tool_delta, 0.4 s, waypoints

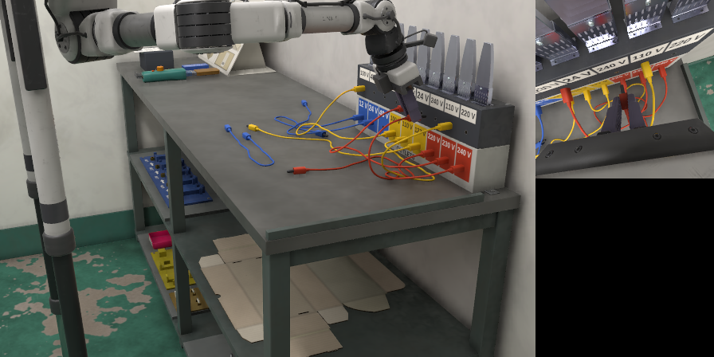R 297 355 1281, 42 90 12, 28 0 -96, 13. Base. Camera 489, 0 36 93, 100 1 0

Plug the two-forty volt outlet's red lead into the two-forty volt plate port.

R512499517504500492487 B500500500
